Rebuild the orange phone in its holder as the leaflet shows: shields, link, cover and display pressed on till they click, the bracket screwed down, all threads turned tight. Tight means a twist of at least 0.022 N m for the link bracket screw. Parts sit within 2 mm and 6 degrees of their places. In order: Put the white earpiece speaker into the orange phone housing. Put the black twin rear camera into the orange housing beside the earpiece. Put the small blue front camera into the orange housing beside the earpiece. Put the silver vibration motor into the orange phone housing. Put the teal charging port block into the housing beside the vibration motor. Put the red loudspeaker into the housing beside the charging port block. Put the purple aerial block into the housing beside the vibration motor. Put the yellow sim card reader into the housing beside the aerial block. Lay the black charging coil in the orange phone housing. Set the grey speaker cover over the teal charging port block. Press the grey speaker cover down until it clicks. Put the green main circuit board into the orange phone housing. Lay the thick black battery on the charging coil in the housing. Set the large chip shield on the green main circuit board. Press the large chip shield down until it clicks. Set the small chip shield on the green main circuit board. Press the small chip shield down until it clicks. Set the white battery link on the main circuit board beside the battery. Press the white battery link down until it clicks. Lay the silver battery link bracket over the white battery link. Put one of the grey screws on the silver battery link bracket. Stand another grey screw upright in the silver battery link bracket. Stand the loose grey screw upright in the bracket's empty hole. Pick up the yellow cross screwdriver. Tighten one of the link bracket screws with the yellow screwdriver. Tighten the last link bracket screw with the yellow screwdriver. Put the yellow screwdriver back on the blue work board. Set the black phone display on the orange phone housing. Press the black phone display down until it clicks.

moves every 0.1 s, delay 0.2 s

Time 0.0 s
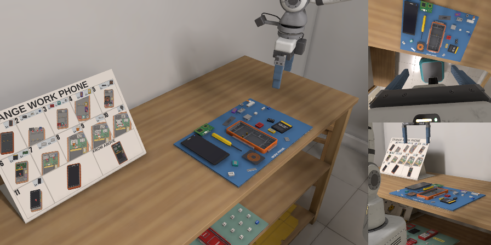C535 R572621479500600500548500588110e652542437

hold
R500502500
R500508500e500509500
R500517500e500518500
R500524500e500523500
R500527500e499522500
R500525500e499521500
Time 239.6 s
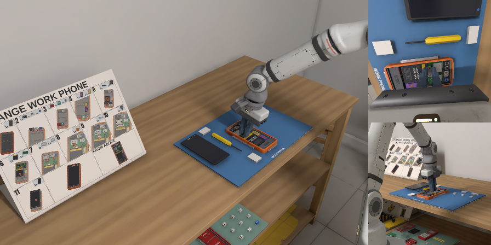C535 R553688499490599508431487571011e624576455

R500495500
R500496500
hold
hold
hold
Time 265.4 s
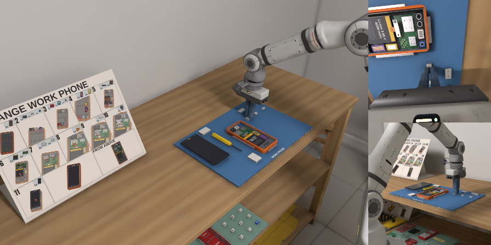C535 R563688528500600500430500572005e622585473

R500499499
R499499499
R499499499
R499499498
hold
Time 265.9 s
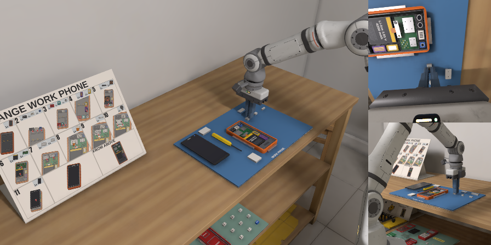C535 R562688528500600500430500572005e622585472

R499500499
R499500499
hold
R499500499
hold
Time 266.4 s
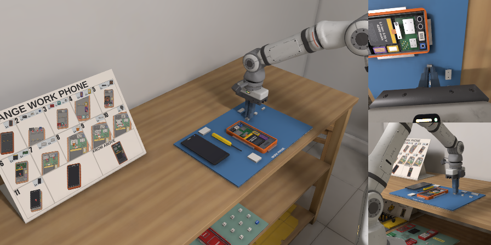C535 R562688528500600500430500572005e621585472

hold
hold
R500499500499500500505
R501498501
R501495501
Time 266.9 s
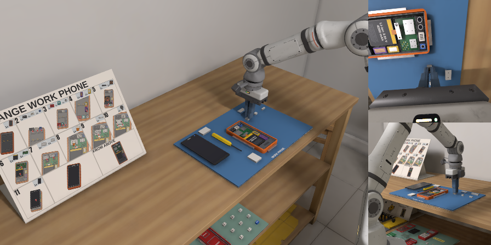C535 R562688528500600499430501572005e621585472

R500492500
R500488500
R501485499
R505486494
R508490489
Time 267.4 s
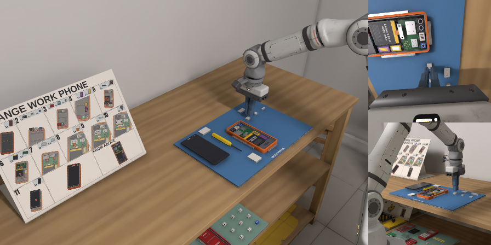C535 R562683528500600499430501572005e623583471

R510495485
R511498483
R509499487
R506499492
hold
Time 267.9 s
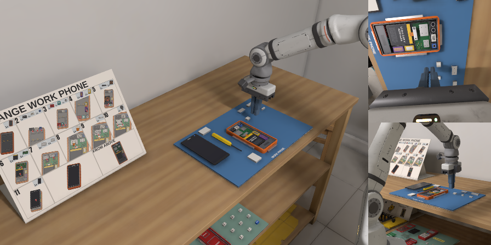C535 R566680521500600499430501572005e627579466

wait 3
R500500500
hold
hold
R499500498
R496500495501500500500
R491499487
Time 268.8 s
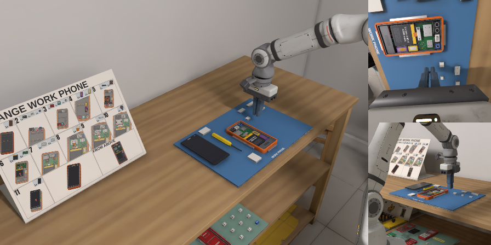C535 R567680520500600499430501572005e628578465

R486499478502500500500
R481499471
R478500469502500499500
R478501469502500499500
R480502471502500500500
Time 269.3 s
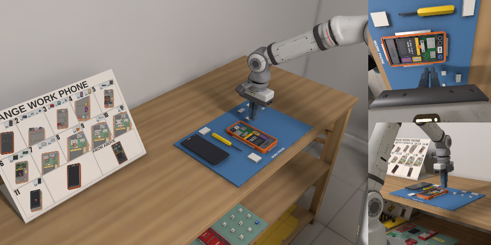C535 R560680509501600502430499572005e625577459

R486504479
R492506488
R496507495500500500500
R499505498
R500503500
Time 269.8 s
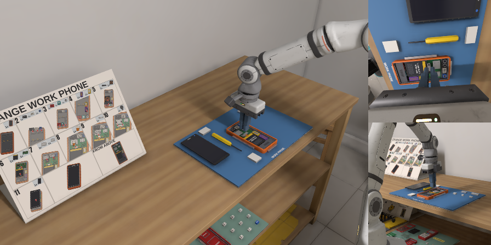C535 R552682499501600504430498572005e621578456

hold
hold
hold
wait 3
R502500502
R504501503
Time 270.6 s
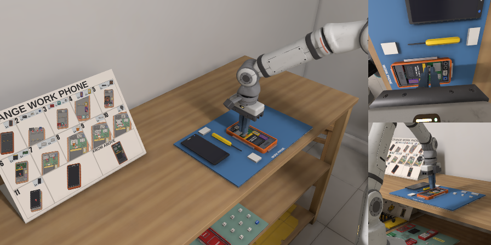C535 R552684498501600505430498572005e621578456

R505502504
R505502505
R505502505
R505503504
R503503502
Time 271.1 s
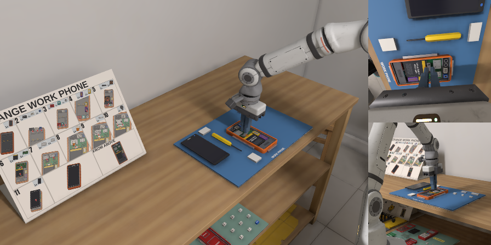C535 R555685501501600505430498572005e622578457

R501503501
hold
R501501500
hold
R500500500
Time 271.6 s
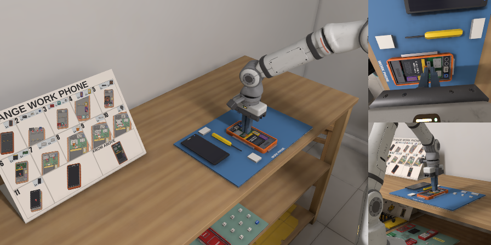C535 R555686501501600505430498572005e622578457

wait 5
R500501500
hold
R500502500
hold
R500501500
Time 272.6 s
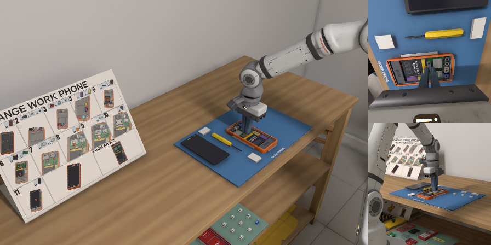C535 R555686501501600505430498572005e621578457

R500501500
hold
hold
R500500500
hold
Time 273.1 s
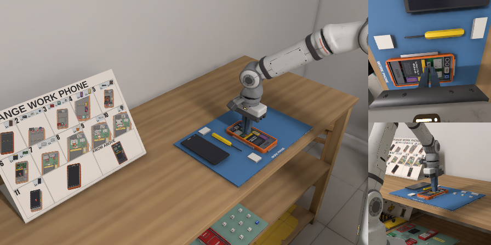C535 R555687501501600505430498572005e621578457

hold
R500500500
R500501500
hold
hold
hold
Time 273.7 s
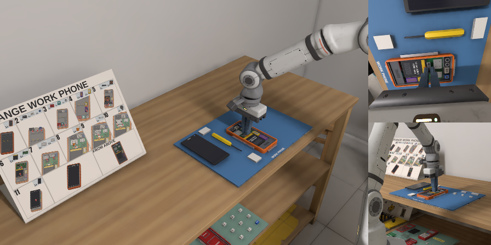C535 R555687501501600505430498572005e621578458

R500500500
R500501500
hold
R500502500
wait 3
R500501500
R500500500500500500510
R500500500500500500507
hold
hold
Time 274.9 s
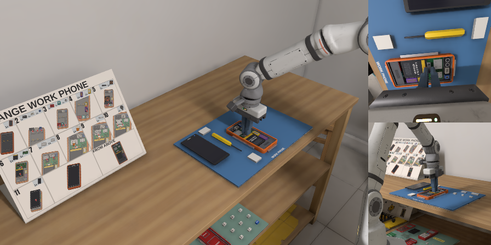C535 R555688501501600505430498572015e621578458

hold
R500499500
R500497500500500500503
R500495500
R500494500500500500509
R500494500
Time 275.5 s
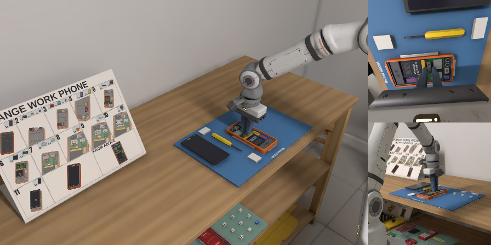C535 R555687501501600505430498572012e621578457

R500495500
R501497500
hold
hold
hold
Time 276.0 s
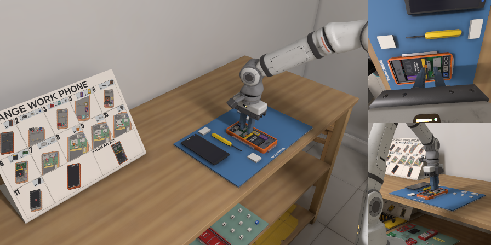C535 R555684501501600505430497572021e622577457

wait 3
R500499500
R499498500500501500507
R496497499500506500500
R493497499500513500500
R485497499499525500500
R478498498499536501500
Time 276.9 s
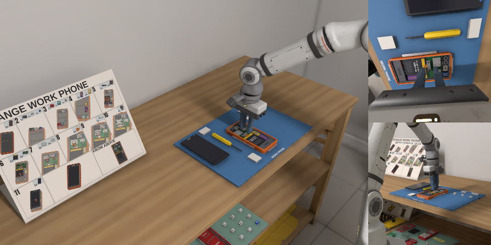C535 R555684501502600505433498574024e622578457

R473500496499544501500
R472500496499548501500
R472500497499549502500
R472500496499549502500
R473500496499547502500
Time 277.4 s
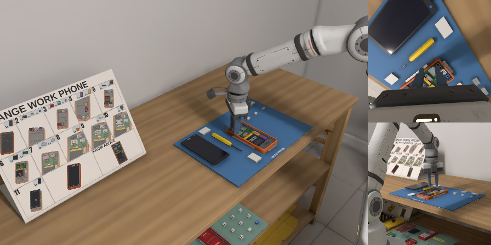C535 R543683500503600502494499600028e614583459

R475501497500542502500
R483502498500531501500
R490503498500519501500
R495503499500509501500
R498502500
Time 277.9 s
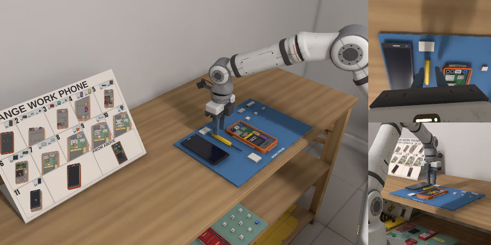C535 R530684498501600500566500575028e606589460

hold
hold
hold
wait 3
R500505500
R500509500
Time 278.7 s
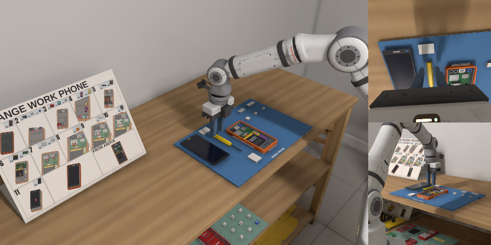C535 R529685498500600500572500570028e606590460

R501510500
R501508500
R500507500
R500506500
R500504499
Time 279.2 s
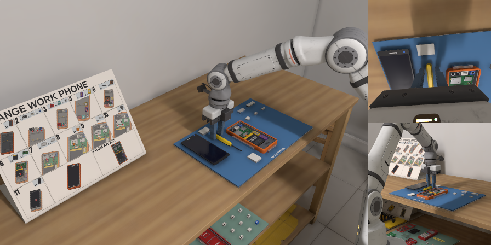C535 R529689498500600500572500570028e604591461

R500502500
R500501500
R500500500500500500484
hold
R500500500
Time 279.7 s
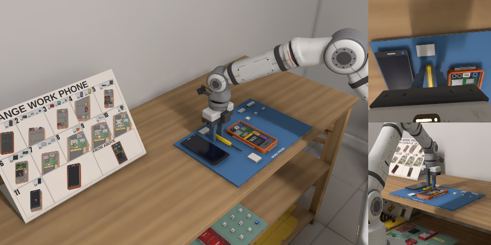C535 R529690498500600500572500570028e604592461

hold
hold
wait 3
R500496500501500501500
R499491499503499503500
R498487498505497505500
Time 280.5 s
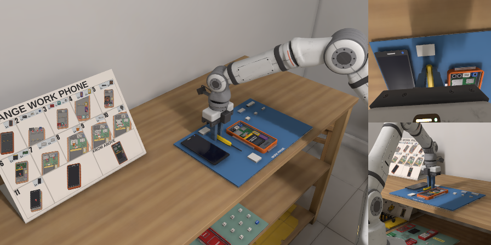C535 R529690498500600500572500570015e604592461

R496486497506493506500
R490485493507483509500
R485485487508474511500
R485484481507467514500
R488484478506464515500
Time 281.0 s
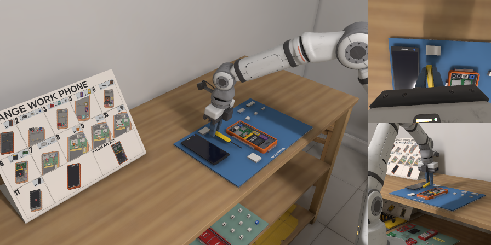C535 R525683495484598509553500585015e610584455

R494484479504464516500
R498486479502465515500
R503488482500467514500
R507490484498468513500
R511491485497468512500
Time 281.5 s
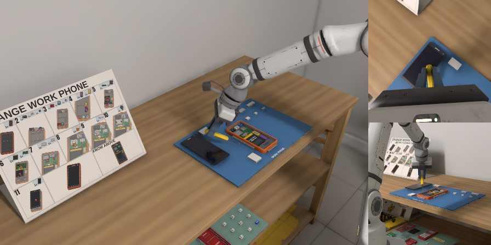C535 R522675484455589495491501600015e621577452

R514492486496466511500
R515494487495466510500
R514497492495471507500
R511500495496480504500
R506503497498489502500
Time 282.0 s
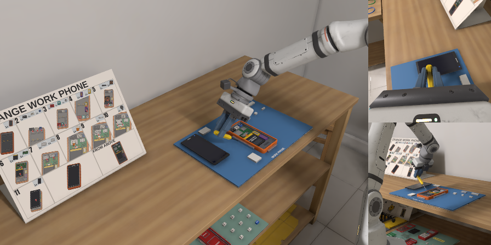C535 R528672477451578461438501578015e624577457

R503506499
R502506501500499500500
R502503502
hold
R501500502501500499500
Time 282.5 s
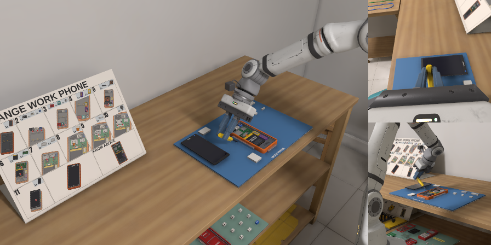C535 R530673477454576455430501572015e622578459

R502499503502500498500
R504496504504500496500
R506495505506500494500
R507494506507500493500
R507493507507500493500
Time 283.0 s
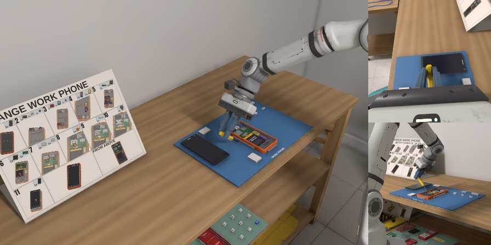C535 R531672478457580457430501572016e623578459

R508493509508500493500
R509493509508500492500
R509493509507500492500
R509494509507500492500
R509495509508500492500
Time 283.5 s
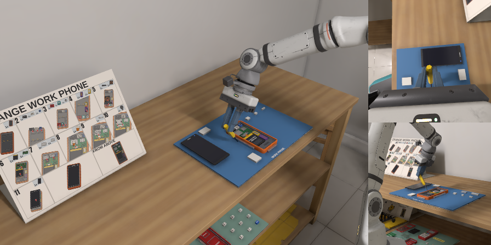C535 R536668482469590470430501572015e625576455

R509495509508500493500
R509495509507500493500
R510496510507500493500
R510496510508500492500
R510497510508500492500
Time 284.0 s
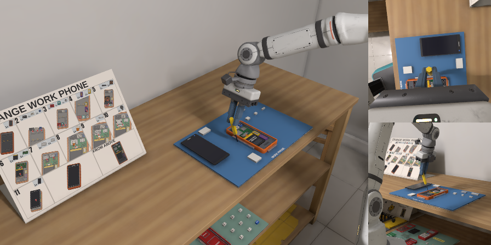C535 R541666487482597482431501572014e626575454

R509497509508499493500
R509498509507499493500
R508498508507500493500
R507499506506500494500
R505499505504500496500
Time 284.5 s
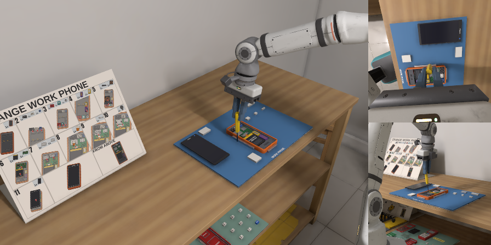C535 R546664492495600494430501572014e625575452

R503500503502500498500
R501500501501500499500
R501501500501500499500
R501501500500500499493
R501501500500500500493
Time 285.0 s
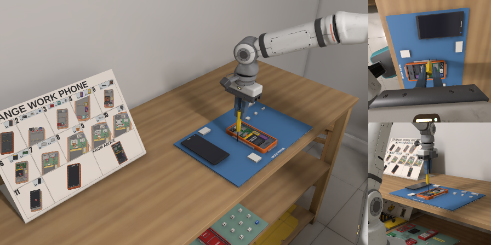C535 R547664493499600498430500572014e625575452

R500501500500500500493
hold
hold
hold
hold
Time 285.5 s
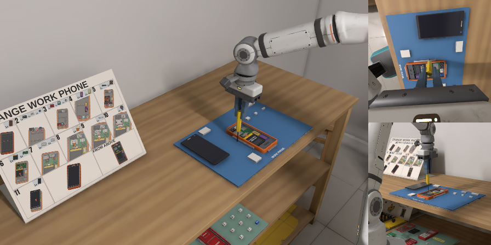C535 R547664493499600498430501572013e625575452

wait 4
R500498500
R500494500
R500488500
R500485500
R500486500500499500500
R501490501500496500500
R502495502500487500500
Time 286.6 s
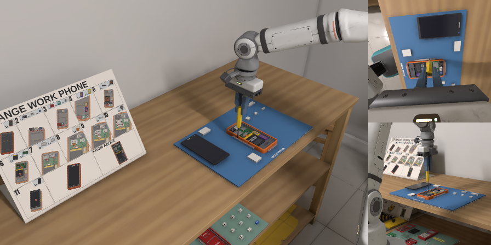C535 R547659493499600498430501571013e626574451

R503498503500478500500
R503500503500468500500
R504500504500460500500
R505500505501456500500
R506499505501455500500
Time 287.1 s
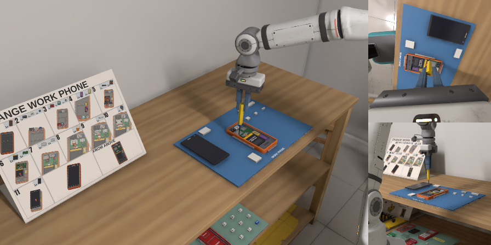C535 R548658494500600498405501532013e627574452

R506499505501455500500
R505500505500456500500
R505500505500458500500
R504501504501462500500
R503502502501472500500
